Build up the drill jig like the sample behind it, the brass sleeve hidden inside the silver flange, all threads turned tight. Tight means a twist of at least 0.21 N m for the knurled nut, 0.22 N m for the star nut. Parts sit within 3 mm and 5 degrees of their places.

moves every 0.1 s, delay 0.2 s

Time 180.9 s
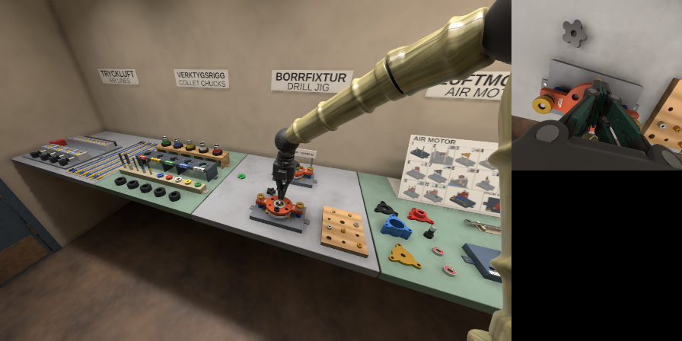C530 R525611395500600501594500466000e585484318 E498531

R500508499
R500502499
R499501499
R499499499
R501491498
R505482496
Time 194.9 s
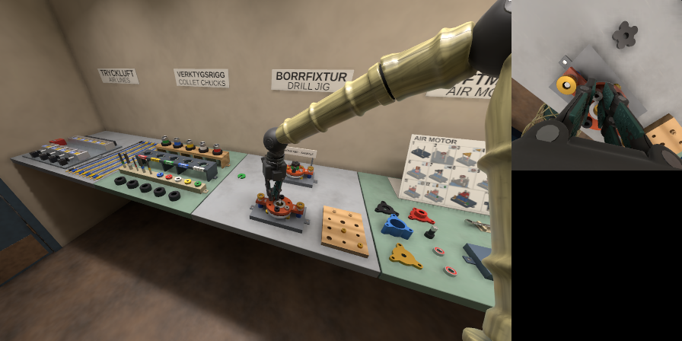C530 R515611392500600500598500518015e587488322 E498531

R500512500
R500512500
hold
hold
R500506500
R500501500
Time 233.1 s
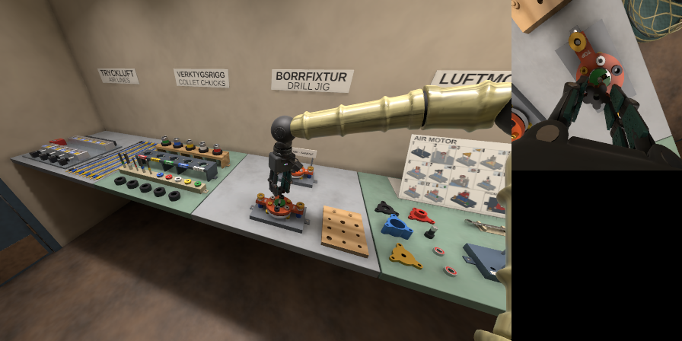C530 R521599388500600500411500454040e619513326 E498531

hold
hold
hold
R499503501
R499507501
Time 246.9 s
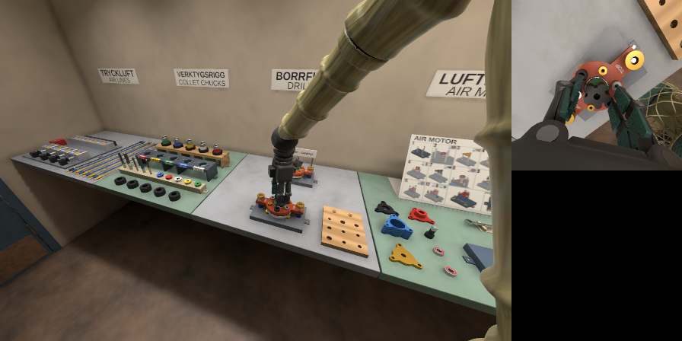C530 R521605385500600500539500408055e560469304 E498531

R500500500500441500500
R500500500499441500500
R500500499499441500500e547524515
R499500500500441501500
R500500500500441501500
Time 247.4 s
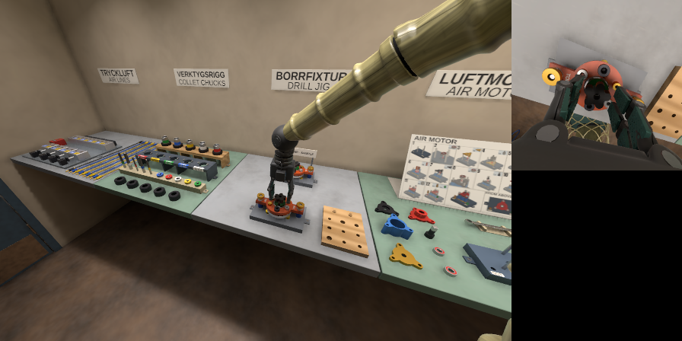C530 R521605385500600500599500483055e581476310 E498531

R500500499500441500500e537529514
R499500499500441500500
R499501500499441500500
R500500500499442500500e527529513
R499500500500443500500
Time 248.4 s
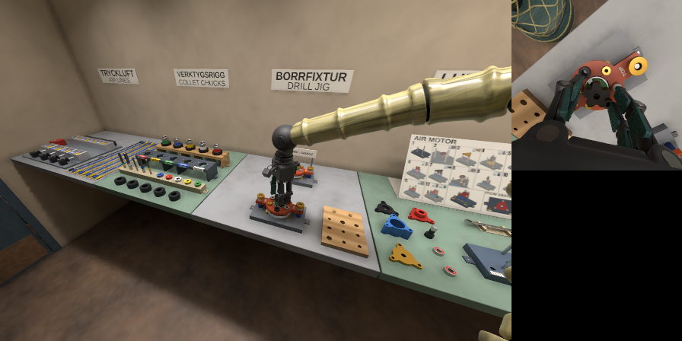C530 R521605385500600500459500591055e615505323 E498531

R499500499500446501500e512521506
R499500500500446501500
R500501500499446500500e510521507
R500500500500447500500
R499500499500454500500
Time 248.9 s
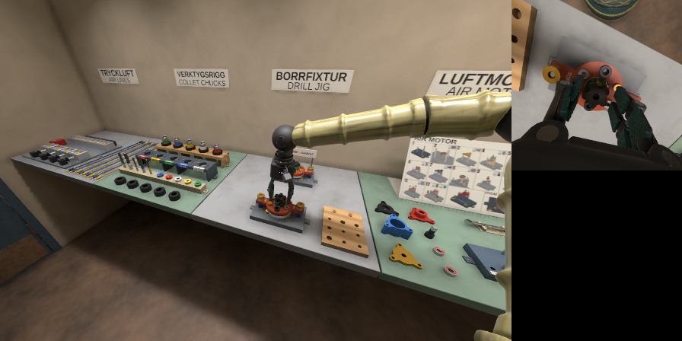C530 R521605385500600500401500513055e622516327 E498531

R500500500500463500500e505512504
R500500500500478500500
R500500500500493500480
hold
hold
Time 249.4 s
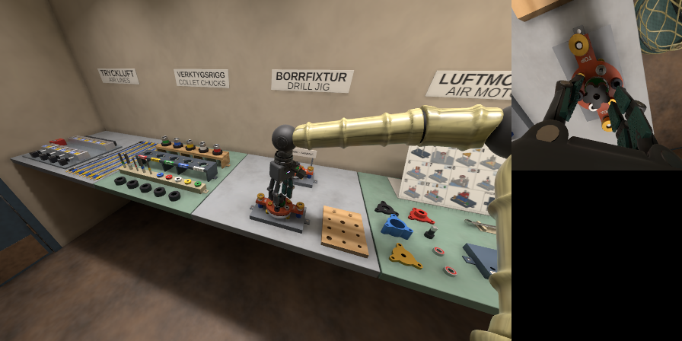C530 R521606385500600500418500442055e625524329 E498531

R500500500500500500500
R500500500500502500500
R500500500500515500493
R500500500500530500504e497492497
R500500500500542500500
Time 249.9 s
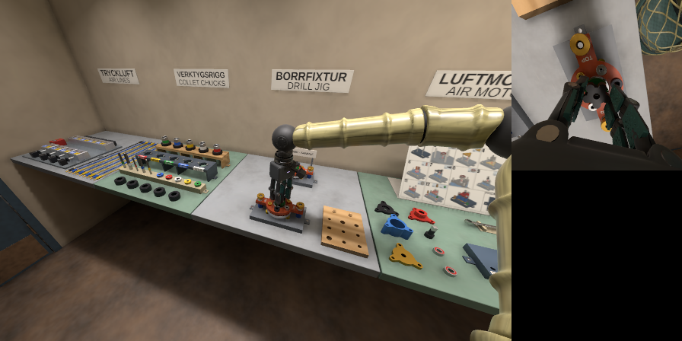C530 R521605385500600500417500445040e624523329 E498531

R500500500500550500500e493486496
R500501500500553499500
R499501500500554499500
R499501499500554500500e489481494
R500501499500554500500
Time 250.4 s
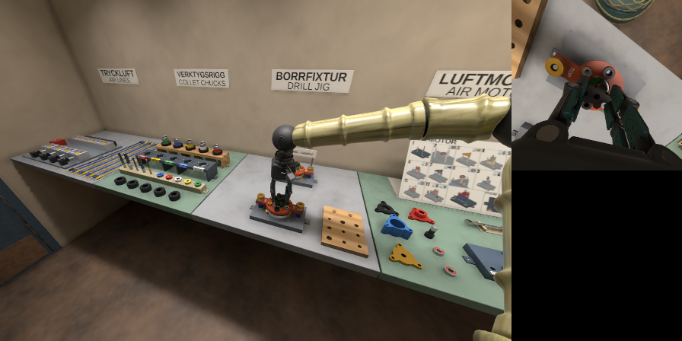C530 R521605385500600500401500516040e622517327 E498531

R500501499500554499500e487480494
R499501499500556499500
R499501500500556500500
R499500500500556500500e480476492
R499500499499557499500
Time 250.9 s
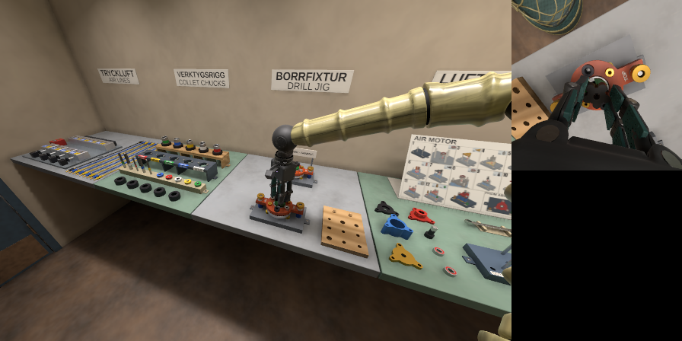C530 R521605385500600500462499592040e615505323 E498531

R499500499499558499500e475474490
R499500500500559499500
R499500500500560499500e469473489
R499500500500560499500
R499500500500559499500
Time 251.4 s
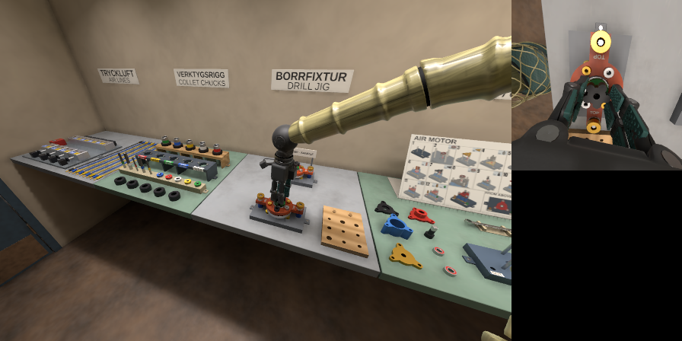C530 R521605385500600500563500578040e603491317 E498531

R499500500500559499500e459474487
R499500500500559499500
R499500500500560499500
R499500500500560499500e450479486
R499500500500559499500
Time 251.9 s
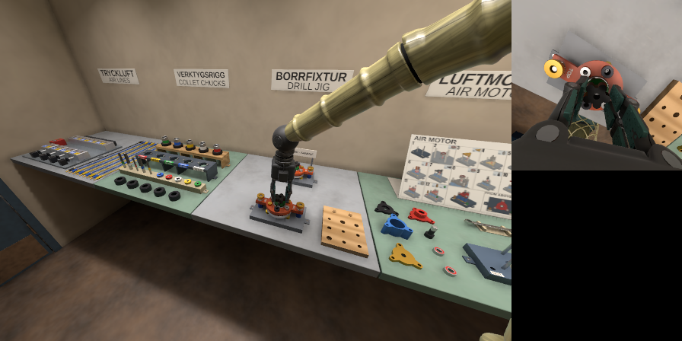C530 R521606385500600500598501479040e583477310 E498531

R499500500500559499500
R499500500500559499500e445488487
R499500500500559498500
R499500500499559498500e444495488
R499500500499559499500
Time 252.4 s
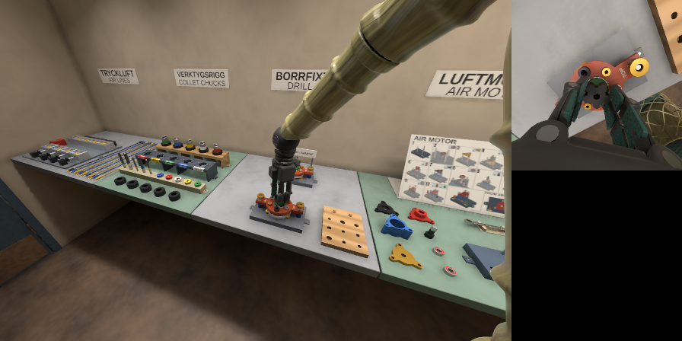C530 R521606385499600500524501403039e557468303 E498531

R499500500499556499500
R499500500499547499500e453503492
R499500500500535499500
R500500500500518499500
R500500500500505499500
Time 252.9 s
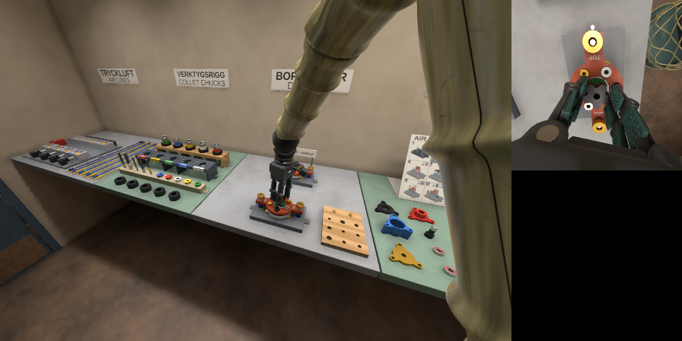C530 R521606385499600500429500429039e529467297 E498531

hold
hold
R499500500500500499515
hold
hold
hold
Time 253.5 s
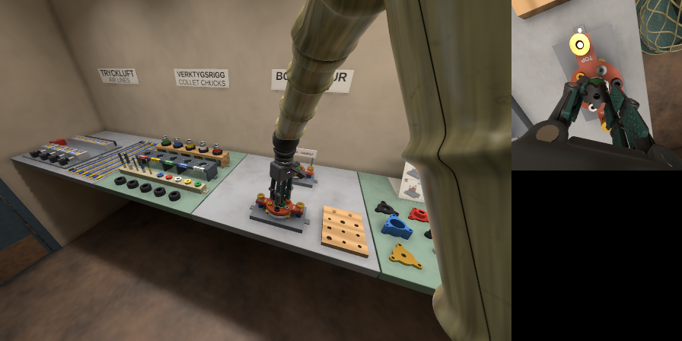C530 R521606385500600500419500442039e524468296 E498531

hold
R500499500
R500499500500495500500
R500500500500482500500e520497504
R500501500500467500500
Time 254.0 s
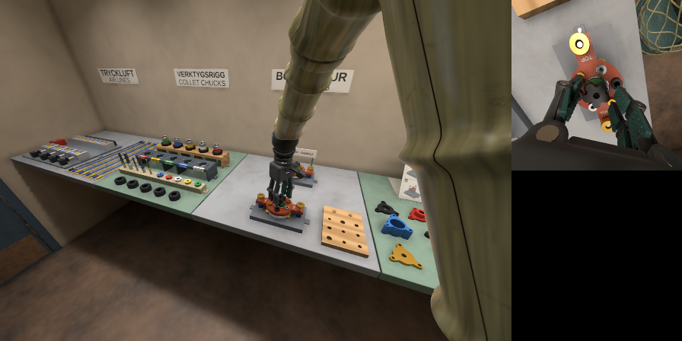C530 R521606385500600500419500442055e524468296 E498531

R501501500500453501500
R500500500499445501500e552499511
R500499499499442500500
R500500500500441500500e554505512
R500500500500441500500
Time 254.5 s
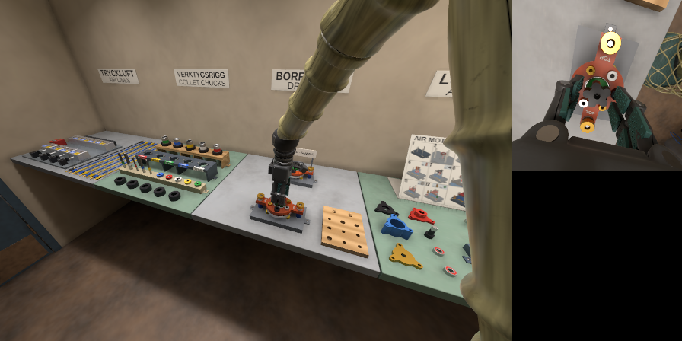C530 R521606385500600500472500404055e542467300 E498531

R500500500500441501500e554512514
R500500500500441501500
R500500500500441500500e552518515
R500500499499441500500
R499500500499441500500
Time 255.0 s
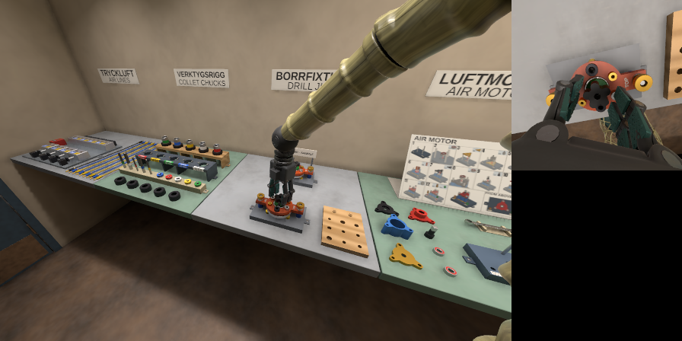C530 R521606385500600500580500440055e575474308 E498531

R499500500500441501500e544526514
R499500499500441501500
R501500500500441500500e539529514
R500500500500441500500
R499501500499441500500e532530513
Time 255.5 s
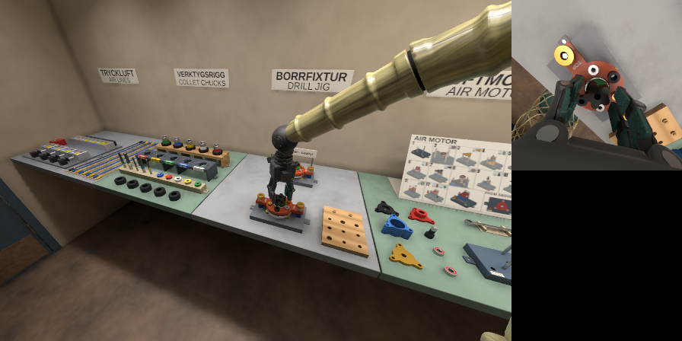C530 R521606385500600500594500535055e594484314 E498531

R499501499499441500500
R500500500500442501500
R499499500500443501500e523526510
R499500499500444500500
R500501500500444500500e518525509
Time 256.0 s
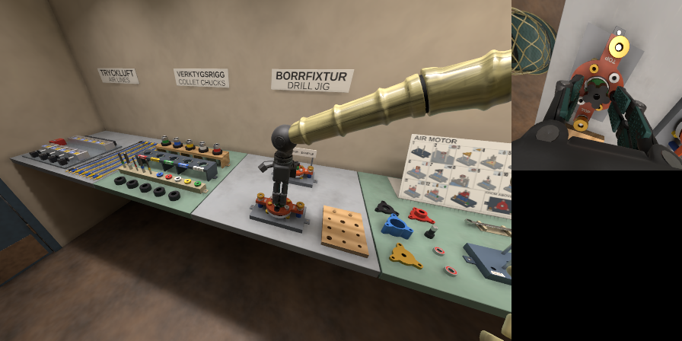C530 R521605385500600500512500599055e610499321 E498531

R500501500500444500500
R500500500499445500500e514523508
R499500499499446500500
R499500500500446501500
R500500500500446501500e511520506
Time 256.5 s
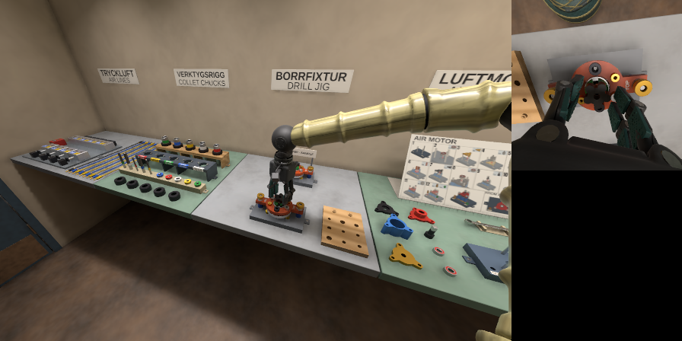C530 R521606385500600500420500560055e619512326 E498531

R500500500500447500500
R500501500500450500500e508518505
R499500499500456500500
R500500499500469500500
R500499500500485500500
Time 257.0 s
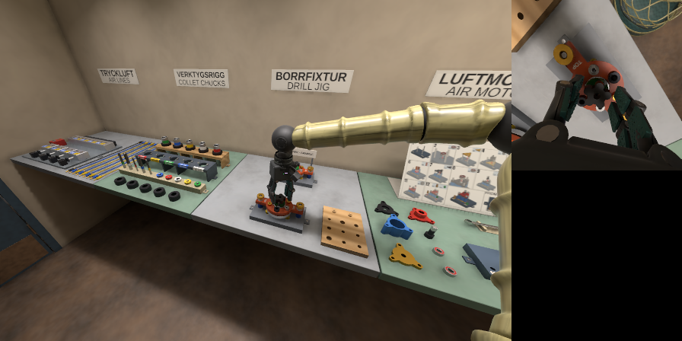C530 R521606385500600500406500467055e624522328 E498531

R499500500500496500480
hold
hold
hold
R500500500500506500500
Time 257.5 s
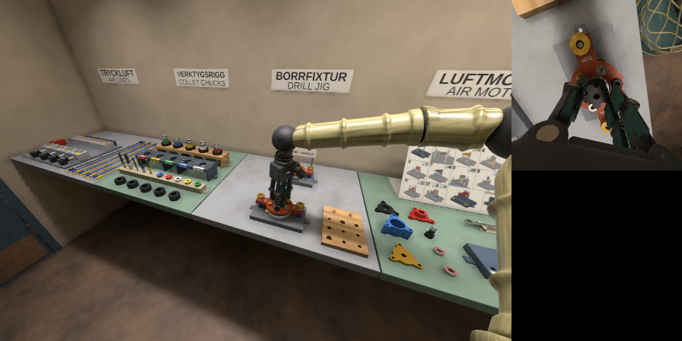C530 R521606385500600500419500442040e625524329 E498531

R500500500500519500493e499497499
R500500500500534500504
R500500500500545500500e494487496
R500500499500551500500
R500500499500554500500e492483495
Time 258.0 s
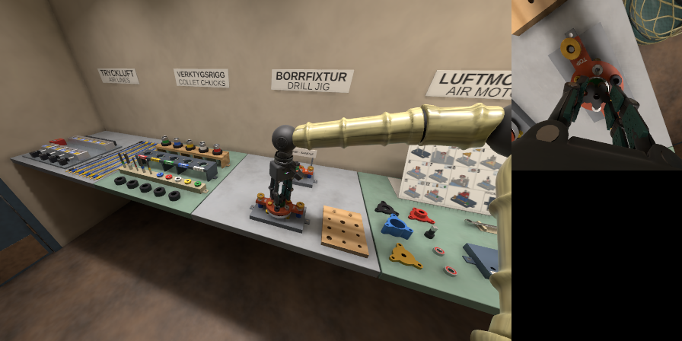C530 R521606385500600500406500465040e624522328 E498531

R500500499500554500500
R499500499500554500500e489481495
R499500499500554500500
R499499499500555500500e486479493
R499499499500556499500
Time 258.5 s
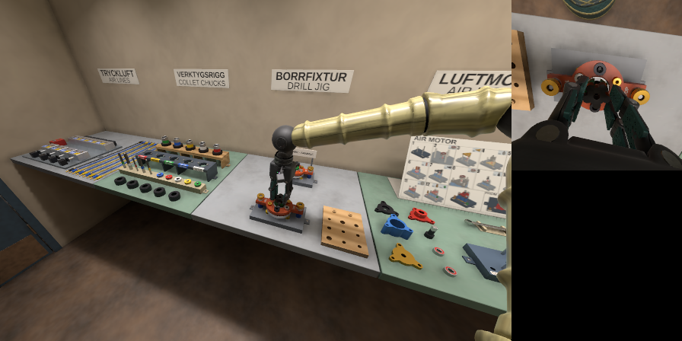C530 R521606385500600500419500559040e620513326 E498531

R499499499500556499500e482477492
R499499499500556500500
R499499499500556500500
R499499500499557499500e475473491
R499499500499557499500
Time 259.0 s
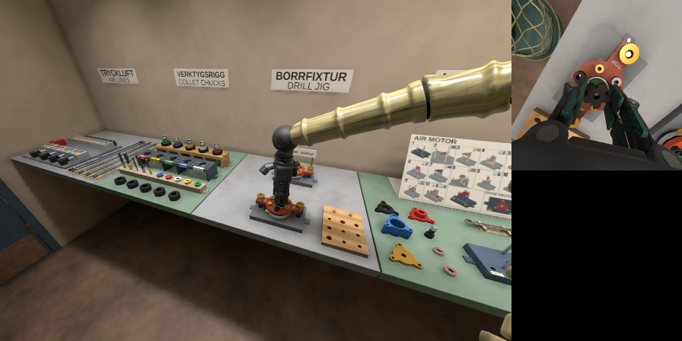C530 R521606385500600500509500600040e611500321 E498531

R499499500500556499500e471473489
R499499500500556499500
R499499500500557499500
R499499500500557499500e462474486
R499499500500556499500
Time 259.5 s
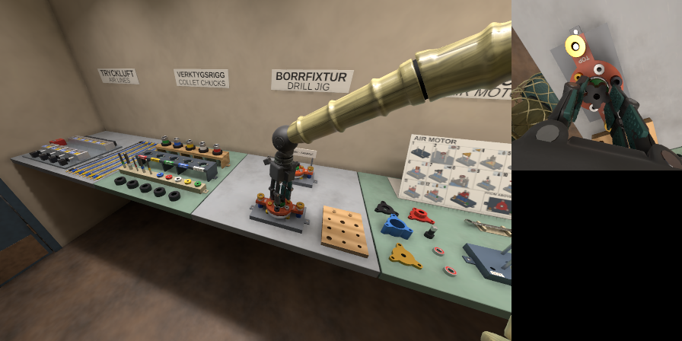C530 R521606385500600500591500542040e597486315 E498531

R499499500500556499500e457477486
R499499500500556499500
R499499500500556499500e451480486
R499499500500556499500
R499498500500556498500e448486487
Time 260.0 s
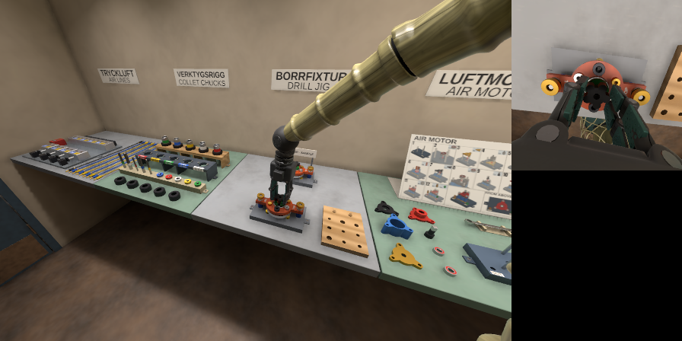C530 R521606385499600500581501442040e575474308 E498531

R499498500500556498500
R499498500499556499500
R499498500499555499500e448496489
R499498500499549499500
R499498500499541499500e461501492
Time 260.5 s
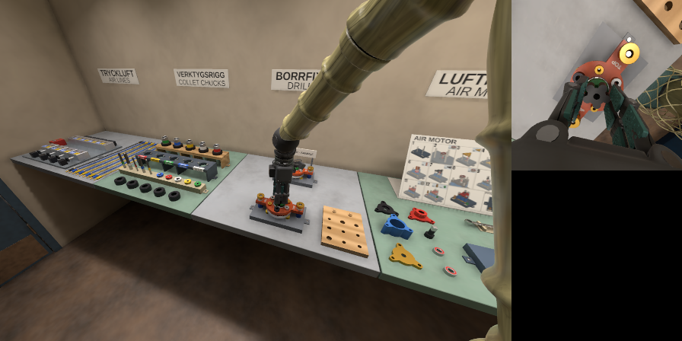C530 R521606385499600500490500400039e549467301 E498531

R499498500499533499500
R500498500499527499500
R499498500500522499500
R499498500500518500500e486501497
R499498500500511500500
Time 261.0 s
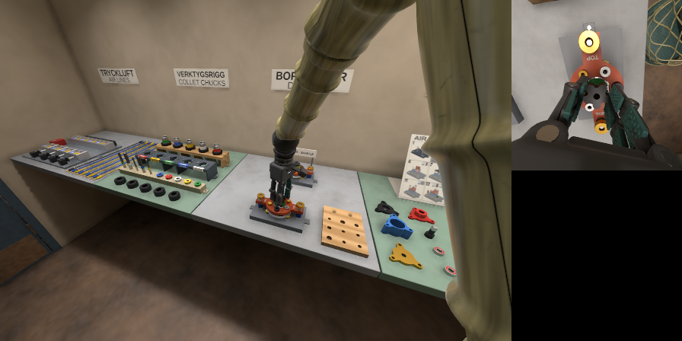C530 R521606385500600500427500432039e530467297 E498531

hold
hold
R499498501500502500515
hold
hold
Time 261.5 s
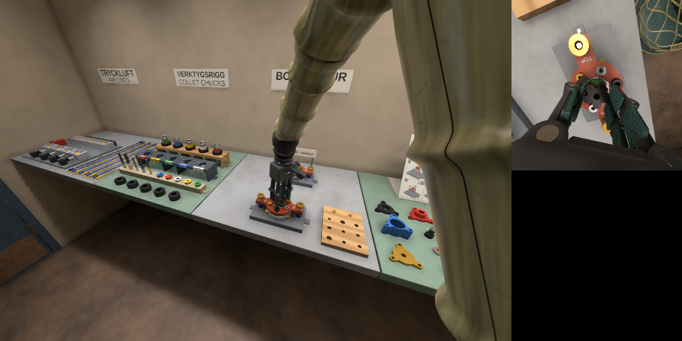C530 R521606385500600500418500443039e526468296 E498531

R500500499
R501498499
R500490499
R500480500
R500467500
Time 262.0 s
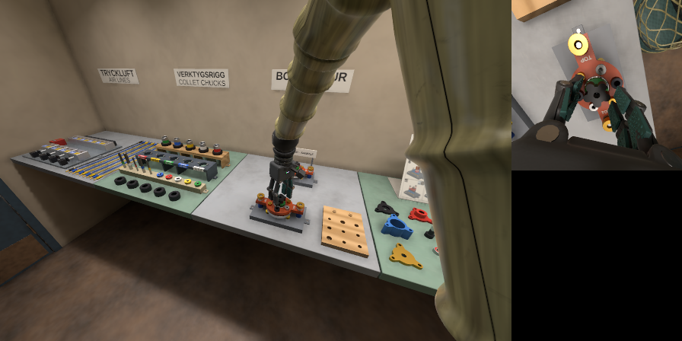C530 R521605385500600500417500445055e526467296 E498531

R499458498500500500540e504487476
R496455490500500500540e503485469
R493458481500500500540e500486464
R489467471499500500540e496487460
R487477466e495489461
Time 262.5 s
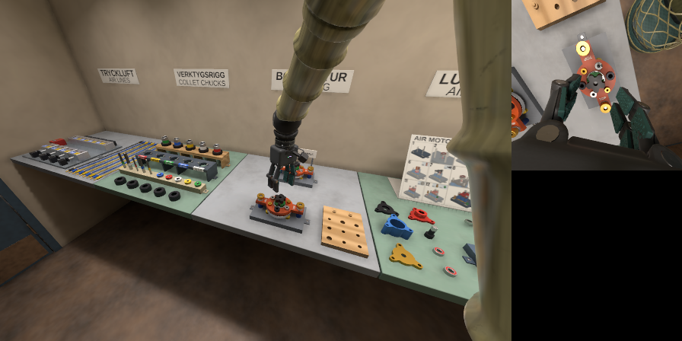C530 R520588383500600500417500445073e526462284 E498531

R489485472e499491470
R493491481500500500500e511492482
R497497491e513495493
hold
hold
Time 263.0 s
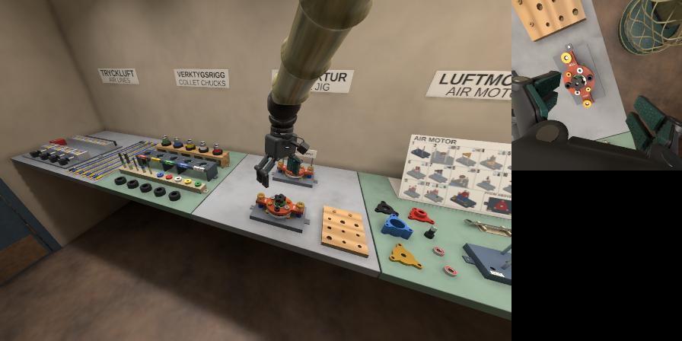C530 R515576369500600501417501445112e527456267 E498531

hold
hold
hold
hold
hold
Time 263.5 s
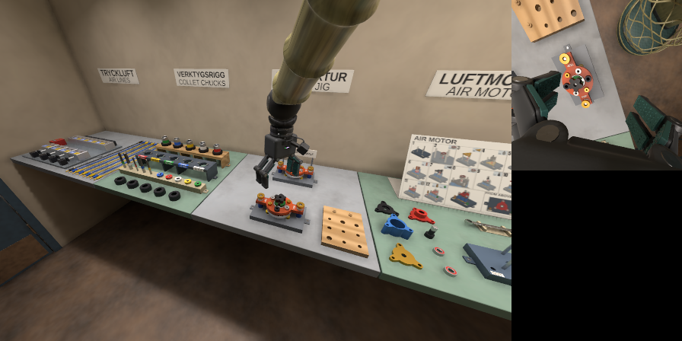C530 R515576369500600500417500445112e528456267 E498531

hold
hold
hold
hold
hold
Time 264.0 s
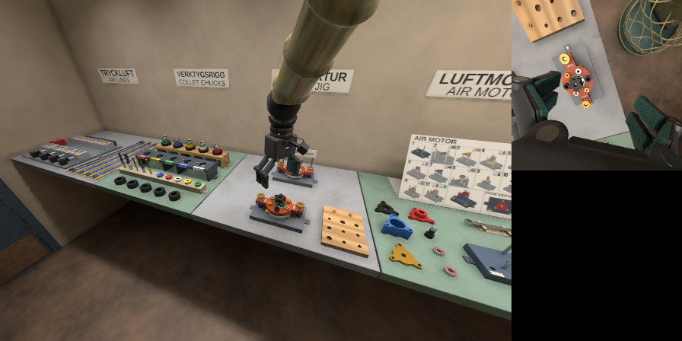C530 R515576369500600500417500445112e528456267 E498531

hold
hold
hold
hold
hold
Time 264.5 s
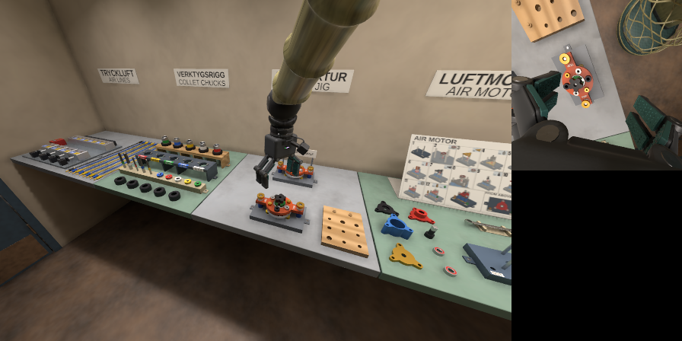C530 R515576369500600500417500445112e528456267 E498531

done
